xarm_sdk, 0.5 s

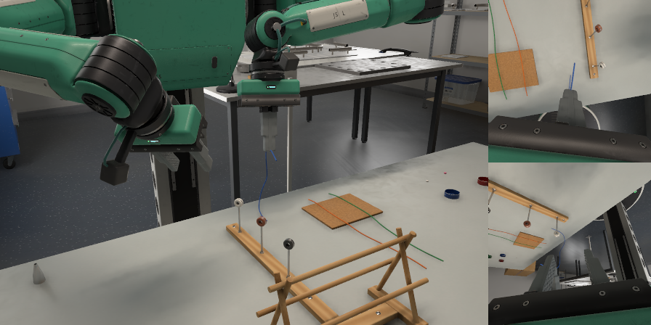R 615 -98 179, -50 45 -74, -59 -80 -9, 46. L 511 76 151, 27 -9 -96, -15 -99 6, 0. Camera 1224 -208 414, -89 29 -36, 32 95 -3
right.set_servo_cartesian([615.3, -98.4, 179.4, -173.1, 41.4, -31.6])
right.set_gripper_position(355)
left.set_servo_cartesian([511.3, 75.6, 151.5, 176.6, -16.4, -7.4])
left.set_gripper_position(0)

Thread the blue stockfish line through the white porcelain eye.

right.set_servo_cartesian([605.9, -47.7, 103.4, -179.3, 57.9, -49.8])
right.set_gripper_position(262)
left.set_servo_cartesian([507.2, 68.5, 97.1, 178.5, -28.2, -38.4])
